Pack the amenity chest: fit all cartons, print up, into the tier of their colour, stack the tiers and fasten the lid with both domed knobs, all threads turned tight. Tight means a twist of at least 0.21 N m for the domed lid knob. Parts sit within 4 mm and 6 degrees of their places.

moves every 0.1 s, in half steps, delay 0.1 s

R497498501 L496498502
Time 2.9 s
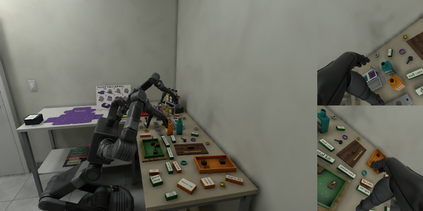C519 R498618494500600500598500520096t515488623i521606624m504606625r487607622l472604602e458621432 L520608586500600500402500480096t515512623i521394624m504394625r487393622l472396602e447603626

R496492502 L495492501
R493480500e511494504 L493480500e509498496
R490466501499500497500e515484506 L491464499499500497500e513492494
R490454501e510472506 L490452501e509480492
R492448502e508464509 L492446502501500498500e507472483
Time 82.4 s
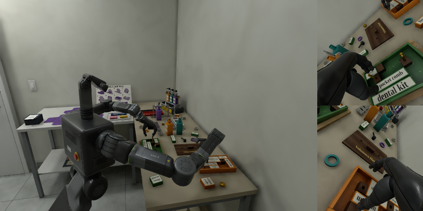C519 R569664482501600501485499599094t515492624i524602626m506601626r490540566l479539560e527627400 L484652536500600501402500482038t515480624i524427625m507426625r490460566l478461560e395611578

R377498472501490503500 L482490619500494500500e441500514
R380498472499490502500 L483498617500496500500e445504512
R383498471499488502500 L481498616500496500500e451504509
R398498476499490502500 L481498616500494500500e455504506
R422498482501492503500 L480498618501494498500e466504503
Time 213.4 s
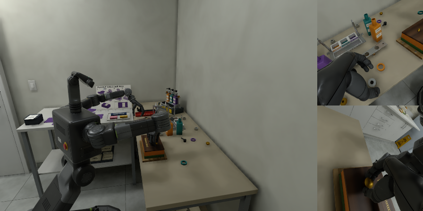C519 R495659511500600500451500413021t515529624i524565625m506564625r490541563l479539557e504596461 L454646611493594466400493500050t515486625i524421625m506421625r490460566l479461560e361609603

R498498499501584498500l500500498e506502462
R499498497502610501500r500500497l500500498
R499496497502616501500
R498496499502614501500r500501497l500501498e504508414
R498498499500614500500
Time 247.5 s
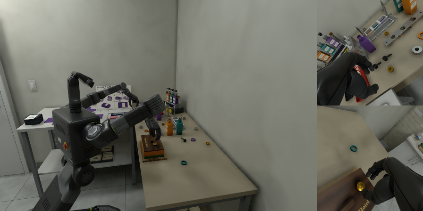C519 R496647511500600500559500419032t515524624i524570626m507570625r490540566l479539559e496573461 L439640657500600500400500491033t515477624i524429625m506429625r490460566l479461559e362604603

R502500497 B508498471
B512497460
B515496452
B518495443
B519495437
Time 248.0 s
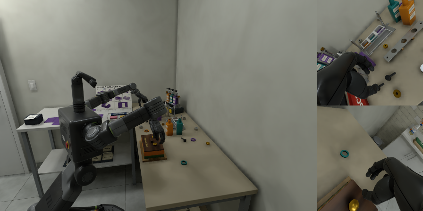C519 R504647498500600500548500412032t515524624i524570626m507570625r490540566l479539559e498573450 L468640651500600500400501504033t515477624i524429625m506429625r490460566l479461559e381604606

B521494430
B522493425
B524493421
L500496496 B524493419
B525493417
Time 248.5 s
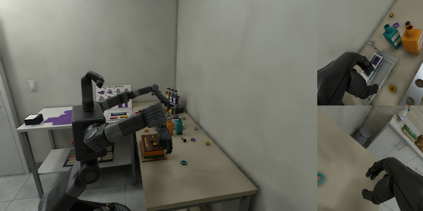C519 R515647470500600500523500403032t515524624i524570626m507570625r490540566l479539559e497573426 L521640627500600500405500531033t515477624i524429625m506429625r490460566l479461559e424604607

B525492417
B524493419
B523493424
R497498498 B522494428
B520494433
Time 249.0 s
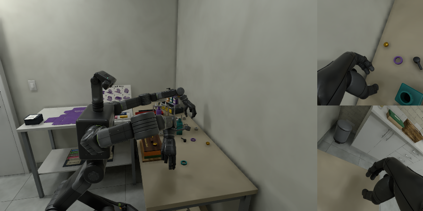C519 R518647436500600500494500400032t515524624i524570626m507570625r490540566l479539559e488573399 L570640585500600500418500557033t515477624i524429625m506429625r490460566l479461559e472604594

B518495439
B516495447
B514496456
B511497465
B507499475
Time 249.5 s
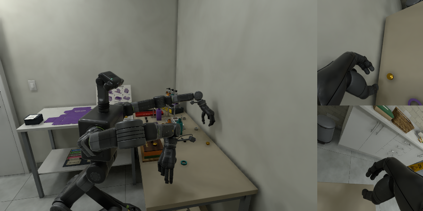C519 R515647414500600500474500403032t515524624i524570626m507570625r490540566l479539559e477573383 L595640549500600500431500572033t515477624i524429625m506429625r490460566l479461559e502604576

B504499485
hold
hold
hold
hold
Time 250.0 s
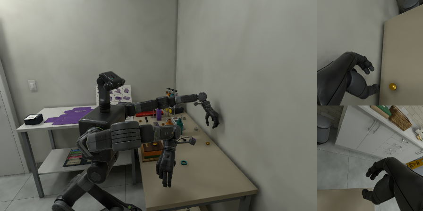C519 R513647410500600500470500404032t515524624i524570626m507570625r490540566l479539559e474573379 L598640542500600500434500575033t515477624i524429625m506429625r490460566l479461559e508604572

hold
L493514505
L488534509
L488560509
L494576503
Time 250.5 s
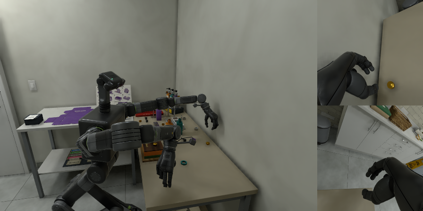C519 R514647410500600500470500404032t515524624i524570626m507570625r490540566l479539559e474573379 L597643543500600500434500575033t515477624i524429625m506429625r490460566l479461559e508606574

L496586500
L498582499
L498566499
L498546499
L497524498
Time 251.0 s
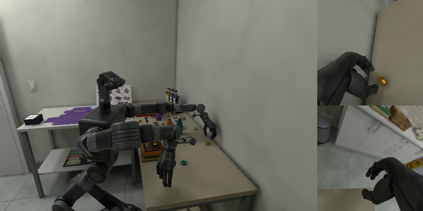C519 R514647410500600500470500404032t515524624i524570626m507570625r490540566l479539559e474573379 L597663544500600500434500575033t515477624i524429625m506429625r490460566l479461559e507616576

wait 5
L498496499
hold
hold
L497514498
L497534498e503510495
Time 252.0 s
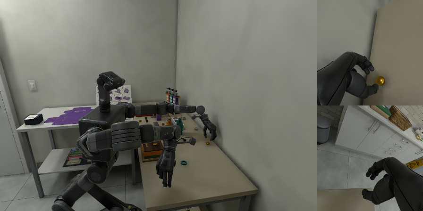C519 R514647410500600500470500404032t515524624i524570626m507570625r490540566l479539559e474573379 L597666543500600500434500575033t515477624i524429625m506429625r490460566l479461559e507618576

L497544498
L498536499
L497530498
L497524498
L496514500
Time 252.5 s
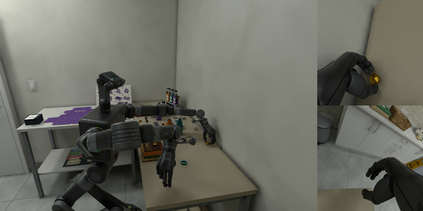C519 R514647410500600500470500404032t515524624i524570626m507570625r490540566l479539559e474573379 L597675543500600500434500575033t515477624i524429625m506429625r490460566l479461559e507621575

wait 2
L498496499
hold
Lt500495500i500504500m500505500
hold
Lt500495500i500504500m500505500
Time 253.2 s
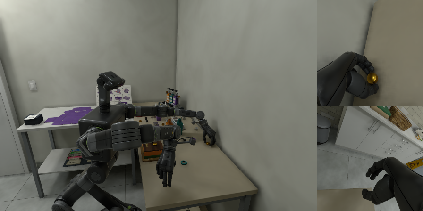C519 R514647410500600500470500404032t515524624i524570626m507570625r490540566l479539559e474573379 L597677543500600500434500575033t515477624i524429625m506429625r490460566l479461559e506622574

Lt500495500i500504500m500505500
Lt500496500i500504500m500505500
Lt500501500i500505500m500499500
Lt500496499i500501500m500501499
Lt501491497i499501499m500503498r500500498l500499498
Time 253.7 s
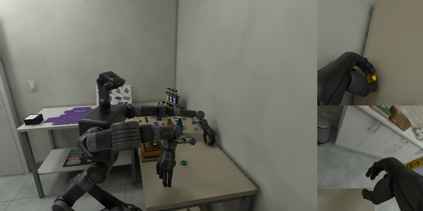C519 R514647410500600500470500404032t515524624i524570626m507570625r490540566l479539559e474573379 L597677543500600500434500575023t515474625i524436626m506435626r490460566l479461559e506622574

L496484500500498500500t501492498m500503499r500500497l501500497
L491460499500494500500t500495499r500500497l501500497
L480436502500484500500r500500497l501499498
L462430506502474501500l500499498
L445432507500466500500t500494499i500503500r500499498
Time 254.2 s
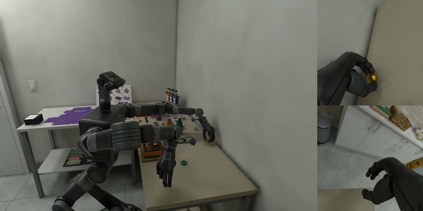C519 R514647410500600500470500404032t515524624i524570626m507570625r490540566l479539559e474573379 L595671543500600500430500572022t515472624i523434625m506435625r490460563l479461556e505619579

L436440507500462500500m500504499r500499498l500499498
L431446506498460499500t500493498i500503499r500499498e450460566
L427452506499460502500r500499498l500499498
L423460506499460502500r499499498
L420470507499460502500
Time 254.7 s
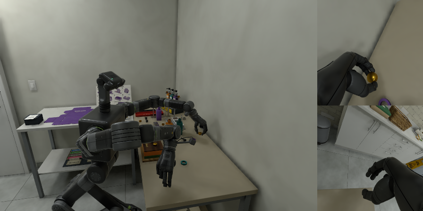C519 R514647410500600500470500405032t515524624i524570626m507570625r490540566l479539559e474573379 L578656546500600500410500543021t515471624i524435625m506435625r490459559l479459553e491610597

L419478508499460502500
L415486511499460502500
L413492510500460500500
L414496508500462500500
L414496508499462502500e464494523
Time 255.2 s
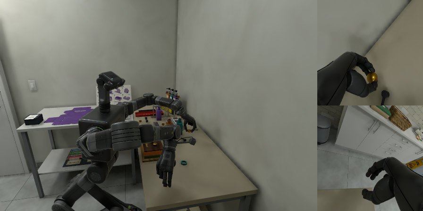C519 R514647410500600500470500404032t515524624i524570626m507570625r490540566l479539559e474573380 L560653548501600500401501513021t515471624i524435625m506435625r490458558l478459553e479608607

L416498509499460502500e468494519
L415498511501460503500e472496516
L413498510501460503500e476498514
L419496508501464503500
L430498505500468500500
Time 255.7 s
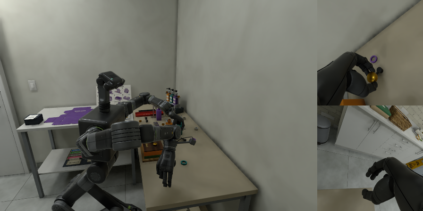C519 R514647410500600500470500404032t515524624i524570626m507570625r490540566l479539559e474573380 L537652551501600500403501476021t515471624i524435625m506435625r490458558l478459553e471607612

L451498504500478500500
L476500502501488503500
L493498500
hold
hold
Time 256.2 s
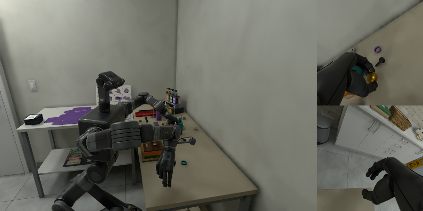C519 R514647410500600500470500404032t515524624i524570626m507570625r490540566l479539559e474573380 L529653552500600500407500463021t515471624i524435625m506435625r490458558l478459553e469607613

hold
hold
L497498498
L498500496
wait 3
B499500500
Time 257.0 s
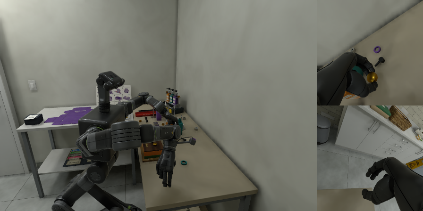C519 R514647410500600500470500404032t515524624i524570626m507570625r490540566l479539559e474573380 L529653552500600500407500463021t515471624i524435625m506435625r490458558l478459553e469607613

B492498500
B479494500
B463489500
Lt501494499m500505498r500499499 B451486500
B444484500
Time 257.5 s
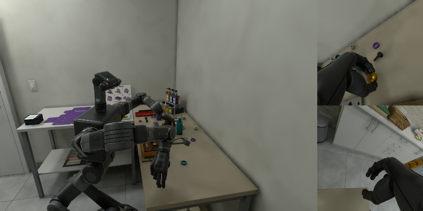C519 R507648409499600499470499404032t515524624i524570626m507570625r490540566l479539559e466572378 L522654551499600500407499463021t515471624i524435625m506435625r490458558l478459553e461607612

B443484500
B448485500
B457488500
L509502501 B470491500
B485496500
